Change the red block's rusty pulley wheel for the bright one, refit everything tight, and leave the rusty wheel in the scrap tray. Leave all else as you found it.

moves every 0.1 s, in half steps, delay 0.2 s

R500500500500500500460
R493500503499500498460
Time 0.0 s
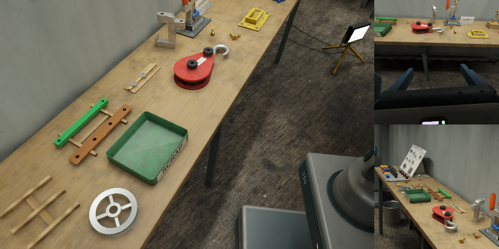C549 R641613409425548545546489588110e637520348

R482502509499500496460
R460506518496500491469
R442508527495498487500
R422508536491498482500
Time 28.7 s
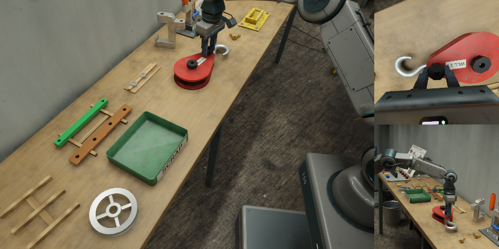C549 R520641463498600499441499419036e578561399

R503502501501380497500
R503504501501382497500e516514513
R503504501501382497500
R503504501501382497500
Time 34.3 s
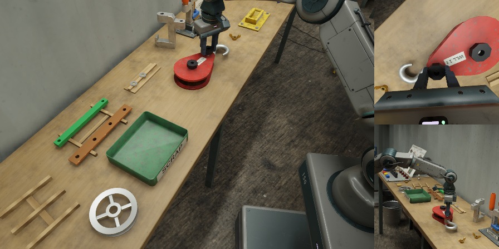C549 R520641463499600500420499440036e576560397

R503500501499382496500
R503500501499382496500
R503500501499382496500
R503500501499382496500e516516513
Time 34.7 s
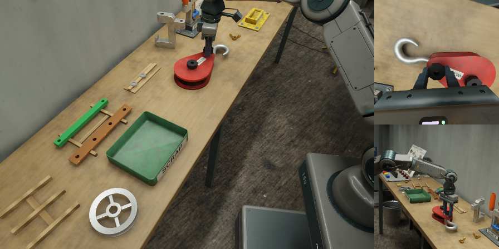C549 R520641463499600500491500400036e579562400

R503498501499382496500
R503498501499382496500
R503498501499382496500
R503498501499384496500e512518508
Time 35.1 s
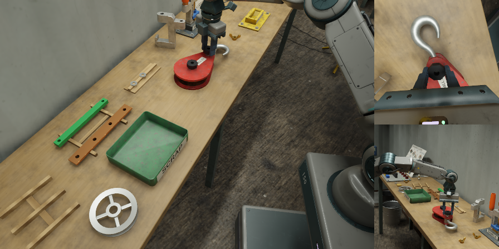C549 R520641463499600500568500427036e583565403

R503498501499392496500
R503498501499418496500
R502500499501458497500
hold
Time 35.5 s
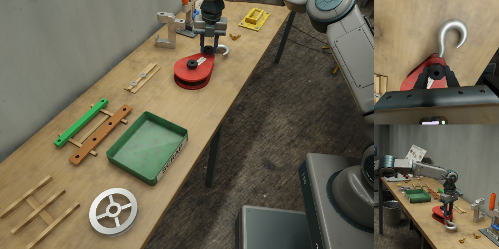C549 R520640463500600499600500496036e585568405

hold
hold
R503498501500502500514
hold
hold
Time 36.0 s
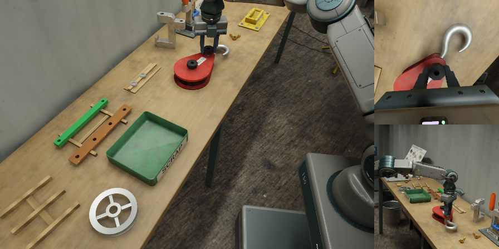C549 R520640463500600500600500507036e585568405

R499500498499500498500
R499500498500524500500
R499500498500568500500
R499500498501604502500
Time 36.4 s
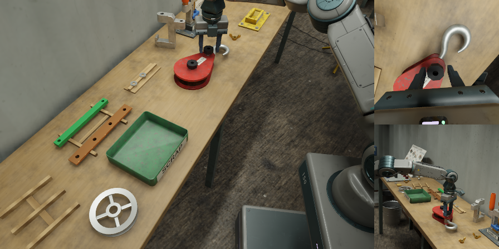C549 R521640463500600500600500506050e586568405

R497500499501618502500e489490494
R500500500503618501500
R500502500500618500500
R497502499501618502500
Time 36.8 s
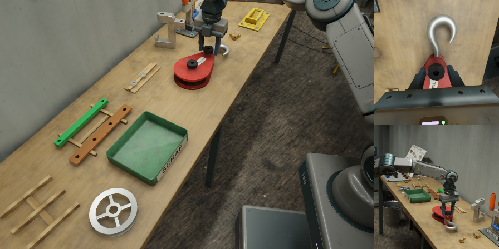C549 R520640463500600500585500447050e584566403

R498500501501618502500
R500500500503618501500
R500500500500618500500e486494490
R500500500501618502500
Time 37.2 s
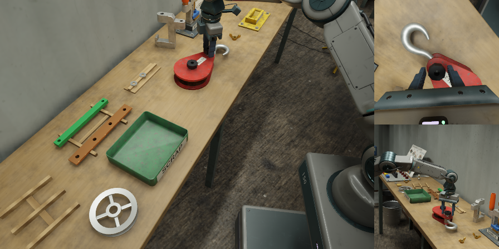C549 R520641463500600500518500402050e580563401

R502500499501618502500
R499498498501618502500
R497500499500618500500
R500500500500604500500
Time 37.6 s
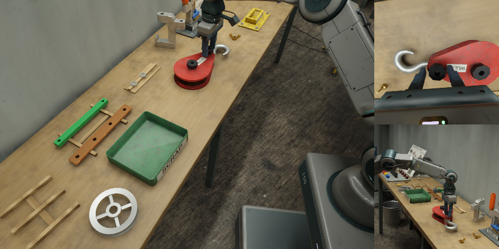C549 R521641463499600500440500420050e577561399

R500500500500578500500
R500498500501550502500e499496498
R500500500500528500500
R500500500500514500500
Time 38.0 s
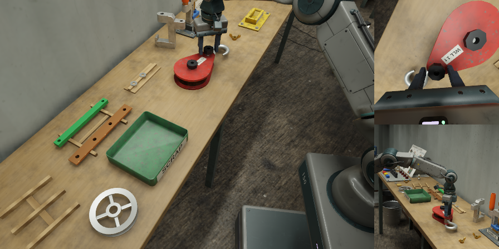C549 R520641463500600500402500480050e573560396

hold
hold
R502498499500500500460
R500500500500500500460
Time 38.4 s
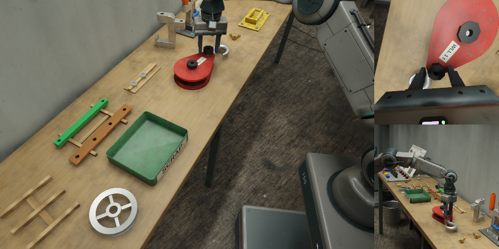C549 R520641463500600500400500494050e573560396

R500500500500500500460
R500500500500500500490
R500500500500492500490
R500500500500454500490
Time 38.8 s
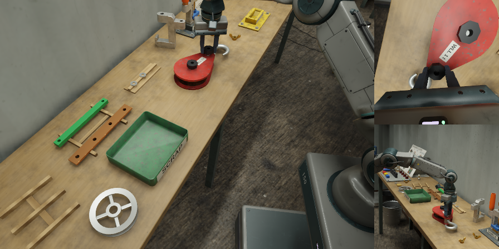C549 R520641463500600500400500494036e573560396

R500500500499412498500
R502500499499388498500
R502500499499382498500
R502500499499382498500e523512515
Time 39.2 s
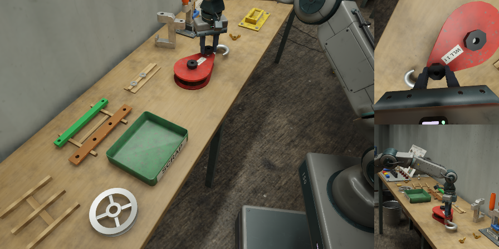C549 R520641463500600500407500464036e575560397

R501500502499382498500
R501500502499382498500
R502500499499382498500
R502500499499382498500
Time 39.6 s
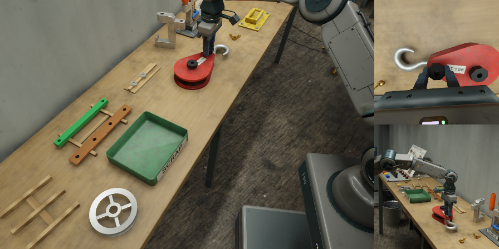C549 R520641463500600500464500407036e579562400

R502498499497382499500
R503498501497382499500e518516514
R503498501499382498500
R503498501499382498500
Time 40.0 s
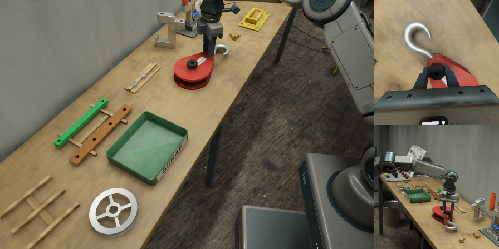C549 R520641462500600500545500411036e581564402

R503500501499386498500
R503500501499404498500
R503498501500426500500
R503498501500458500500
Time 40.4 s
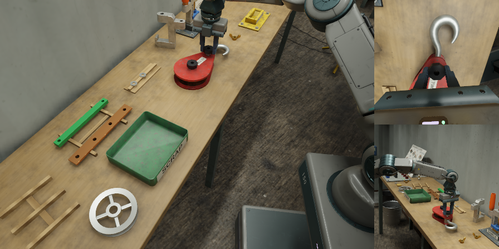C549 R520640463500600500596500472036e584567404

hold
hold
hold
R503500501502502499514
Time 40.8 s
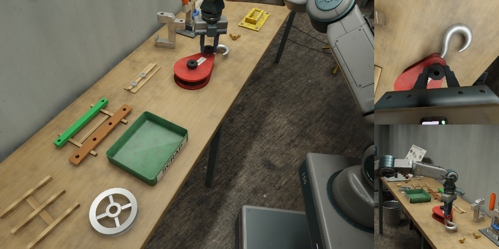C549 R520640463500600500600500507036e585568405

Re503504503
hold
hold
R497498499500526500500
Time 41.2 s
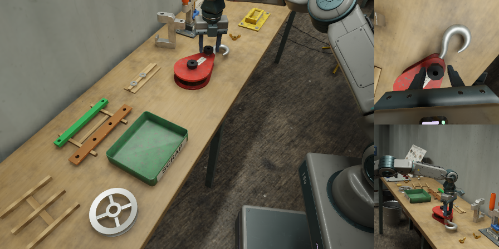C549 R521640463500600500600500506050e586568405

R499498498500570500500
R499500498500604500500
R500502500501616502500
R500500500503618501500
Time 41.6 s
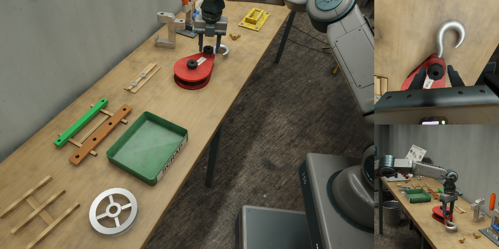C549 R521640463500600500597500476050e585568404

R500500500503618501500e488488492
R497502499501618502500
R500502500501618502500
R500500500501618502500
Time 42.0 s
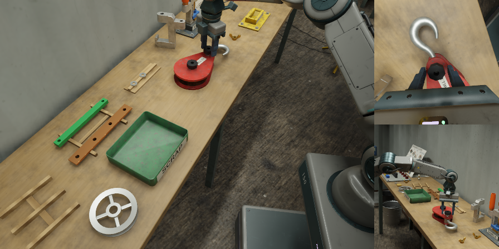C549 R520640463500600500547500412050e582565402

R500500500500618500500
R500502500501618502500
R500500500501618502500e488490490
R499498498501618502500
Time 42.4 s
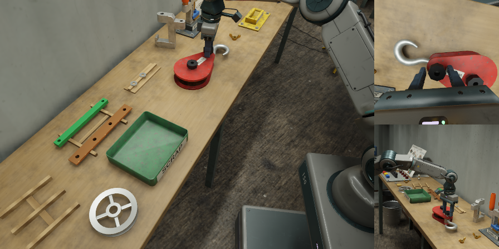C549 R520641463500600499467499406050e579563400

R500500500500618500500
R497500499500604500500
R500498500502576499500
R500498500503548501500
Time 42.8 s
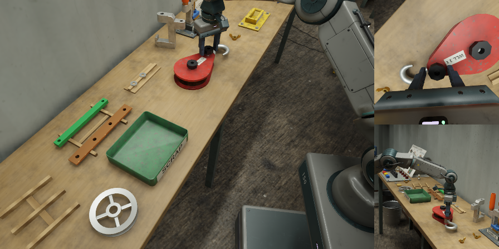C549 R520641463500600500408500461050e575561397

R500500500501530502500
R500500500500516500500
hold
hold
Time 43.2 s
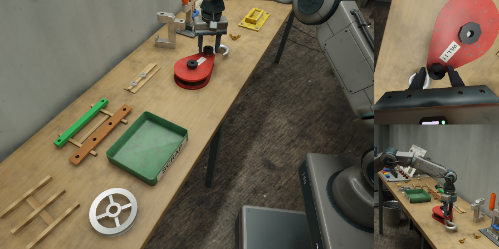C549 R520641463499600500400499493050e573559396

hold
R500500500500500500460
R499500498500500500460
R499500498500500500460
R500500500500500500490
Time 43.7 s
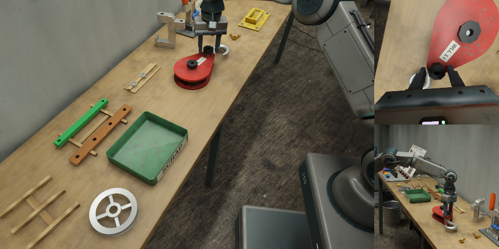C549 R520641463500600500400500494043e573560396

R500500500498474501490
R502500499498430501490e518506513
R502500499499396498500
R502500499499384498500
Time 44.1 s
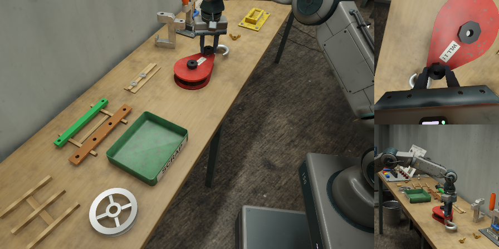C549 R520641463500600500401500488036e573560396

R502500499499382498500
R502500499499382498500e521510516
R502500499499382498500
R502500499499382498500
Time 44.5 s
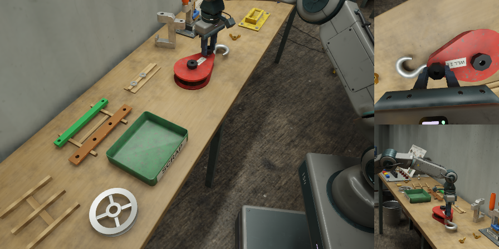C549 R520641463499600500437500422036e577561398

R503498501499382496500
R504498500499382496500
R504498500499382498500e518514514
R504498500499382498500
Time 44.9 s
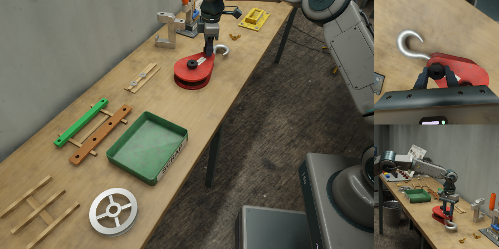C549 R520641463500600500516500401036e580563401

R503498501499382498500
R503498501499382498500
R503500501499394498500
R503498503499416498500e512514508
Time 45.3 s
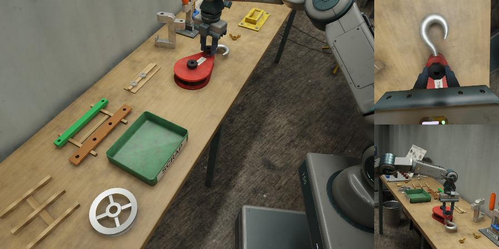C549 R520640462500600500584500445036e583566403

R503498503500444500500
R503500503500474500500
hold
hold
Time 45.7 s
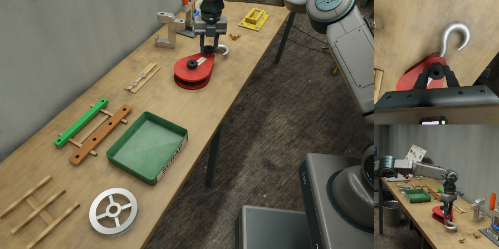C549 R520640462500600499600500503036e586569405

R503500503502500499514
hold
R500498500
hold
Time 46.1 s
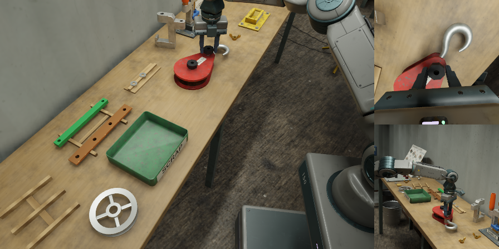C549 R521640463500600500600500507051e586569405

R497498499500510500500
R500500500500548500500
R497500499500588500500
R497500499501612502500
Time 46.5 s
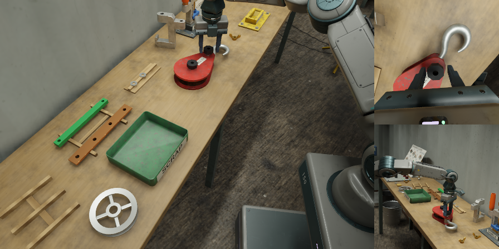C549 R521640463500600500600500505050e586568405

R500500500503618501500
R502500499503620501500
R499502498501618502500e488490492
R500502500501618502500
